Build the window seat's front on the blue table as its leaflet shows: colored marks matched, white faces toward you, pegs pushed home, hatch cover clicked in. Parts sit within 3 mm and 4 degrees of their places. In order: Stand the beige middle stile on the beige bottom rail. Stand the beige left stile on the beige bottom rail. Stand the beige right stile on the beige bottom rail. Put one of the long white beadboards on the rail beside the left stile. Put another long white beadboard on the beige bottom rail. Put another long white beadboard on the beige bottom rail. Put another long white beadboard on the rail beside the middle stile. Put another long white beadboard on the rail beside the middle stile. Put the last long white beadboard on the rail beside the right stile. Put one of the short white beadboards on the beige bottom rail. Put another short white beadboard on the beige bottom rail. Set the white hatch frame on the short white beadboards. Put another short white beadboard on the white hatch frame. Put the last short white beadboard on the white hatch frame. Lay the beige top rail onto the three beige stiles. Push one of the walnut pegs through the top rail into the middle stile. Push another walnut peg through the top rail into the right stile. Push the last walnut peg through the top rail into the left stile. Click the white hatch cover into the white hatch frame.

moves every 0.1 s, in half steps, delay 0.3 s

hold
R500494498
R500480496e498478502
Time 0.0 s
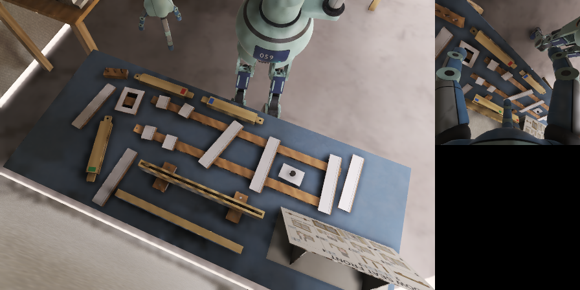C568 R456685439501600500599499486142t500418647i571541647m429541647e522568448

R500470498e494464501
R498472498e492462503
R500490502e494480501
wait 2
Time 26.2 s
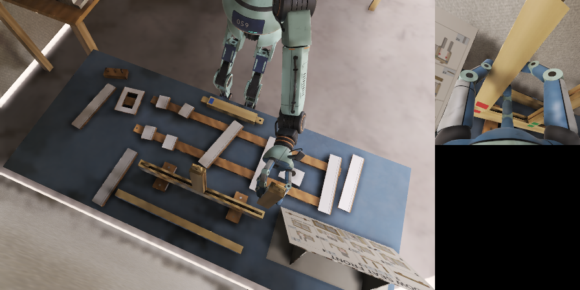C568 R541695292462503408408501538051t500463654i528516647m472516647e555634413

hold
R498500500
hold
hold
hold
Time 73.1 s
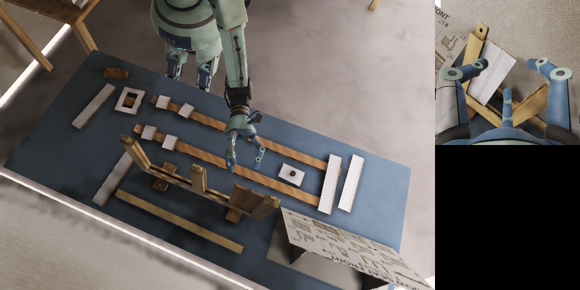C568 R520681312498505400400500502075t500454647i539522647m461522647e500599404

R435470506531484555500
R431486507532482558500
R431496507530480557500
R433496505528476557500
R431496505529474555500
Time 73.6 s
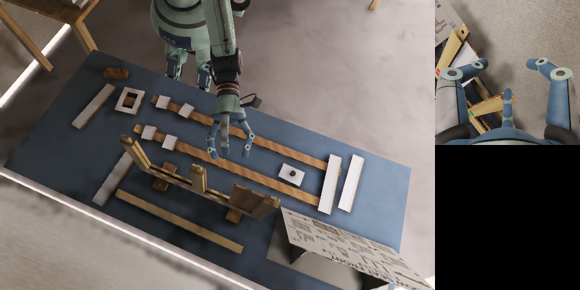C568 R508661313501523403407465490075t500454647i539522647m461522647e486575418

R427496505529472553500
R415496506534472546500
R401496508541476534500
R389496509545490513500
R381496508546498501500
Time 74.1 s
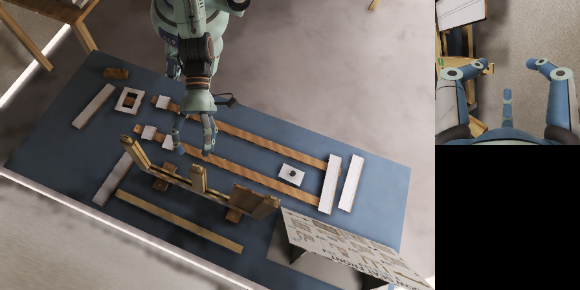C568 R489661315503549413443430458075t500454647i539522647m461522647e473566427

R389498509541484508500
R399500508538466522500
R417500506531454527500
R427502505527446531500
R433500503523444528500
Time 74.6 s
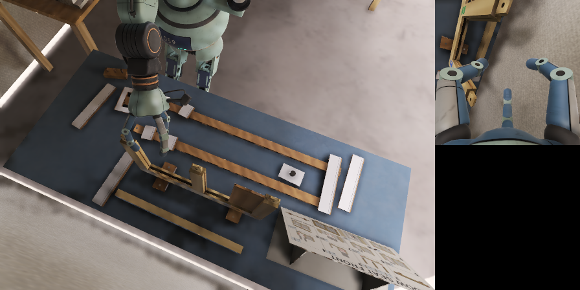C568 R459660317505579439464445425075t500454647i539522647m461523647e462565429

R433500503523442526500
R433500505524442522500
R433500505524442521500
R434502501522440518500
R432506501522438516500
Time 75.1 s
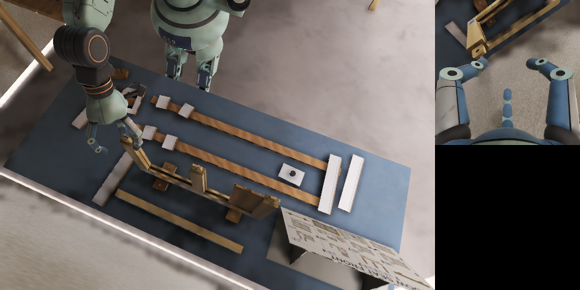C568 R439660319507593464520463409075t500454647i539522647m461523647e453572421

R429518503523440514500
R431536505521442512500
R443568504517450510500
R457594504514462505500
R476608502508478503500
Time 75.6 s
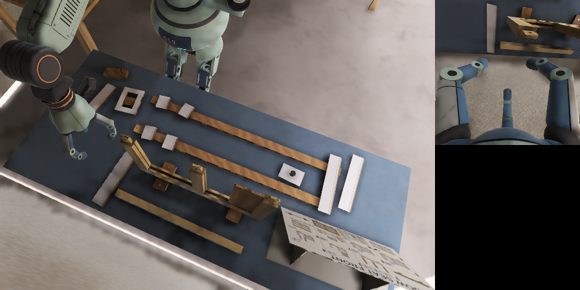C568 R419662321505599489572489431075t500454647i539522647m461523647e444587409

R490612501
R498612500
R502612500
R502612498
R500612498
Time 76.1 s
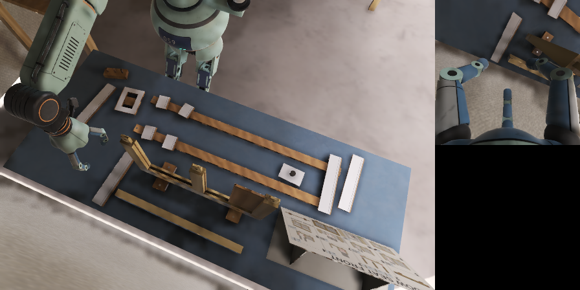C568 R409687322503600500589498455075t500454647i539522647m461523647e438604401

R500612500
R500610500
R500604500
R500596500
R500570500
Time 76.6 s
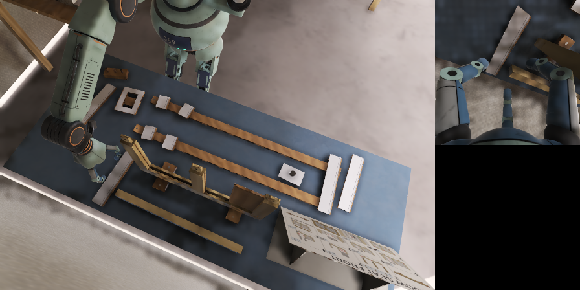C568 R409718322502600500589498455075t500454647i539522647m461523647e436619396

R500548500
R500522498
R500506500
hold
hold
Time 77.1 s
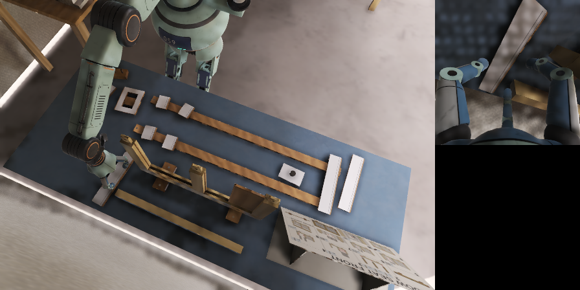C568 R409740322502600500589498455075t500454647i539522647m461523647e435636393

R502524500
R502550498
R502554498
R502540498498500500500
R502522500
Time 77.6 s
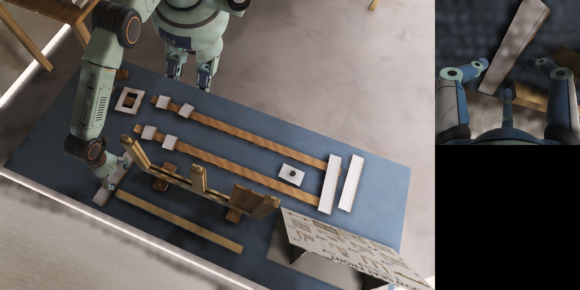C568 R410743322502600500589498455075t500454647i539522647m461523647e435638393

hold
hold
Rt500506500i495497500m505497500
Rt500512500i489494500m510494500
Rt500512500m510494500
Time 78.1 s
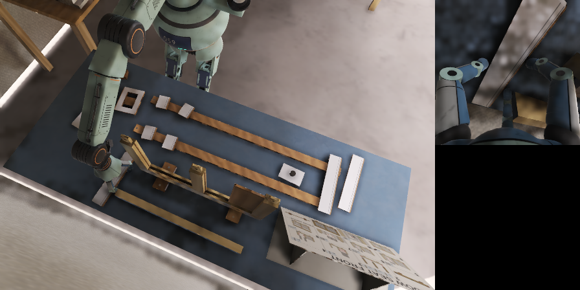C568 R410752322502600499589498455075t500454647i539522647m461523647e435646393

R500502500t500506500i489494500m511494500
Rt500504498i498498499m502498499
Rt500509497i493494497m507494497
Rt500515496i488491495m513491495
Rt500516495i486490494m515490494
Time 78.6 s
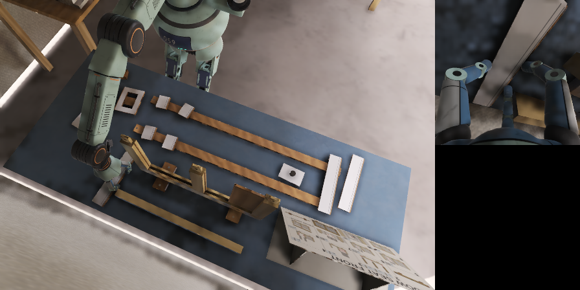C568 R410752322502600499589498455058t500460648i529519647m470519647e435646393

Rt500517496i486489495m514489495
hold
Ri490489496
hold
hold
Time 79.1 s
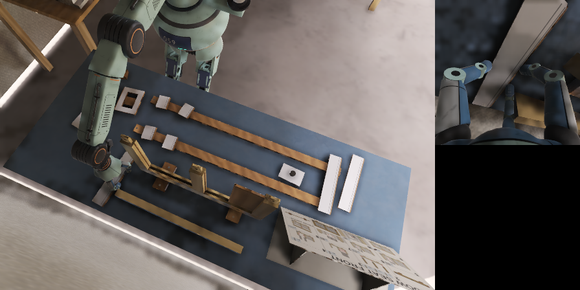C568 R410752322502600499589497455050t500461647i523519645m476519645e435646393

R500478500
R500450500
R502422502
R503408508
R505396511
R505390513
R507390515
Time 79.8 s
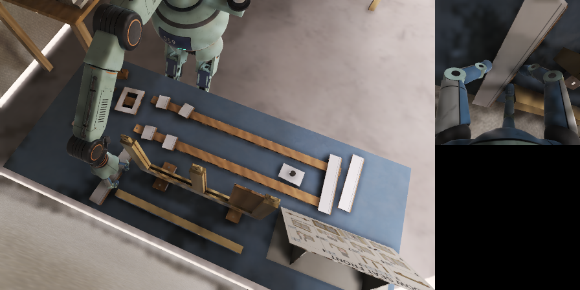C568 R410742322502600499589497455050t500461647i523519645m477519645e435636393

R507390513
R507390513
R507392513
R505390513
R505390513
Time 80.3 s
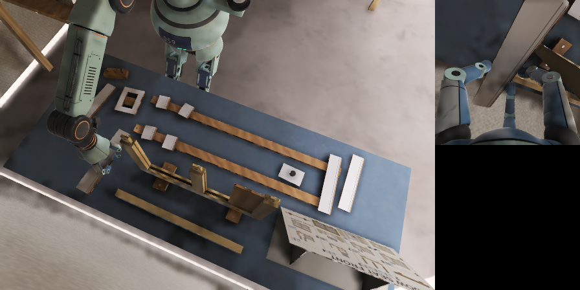C568 R412712326502600499589497455045t500461647i518519644m482519644e438610399

R507388513
R507388513
R507392515
R507394513502500502500
R517394510505504513500
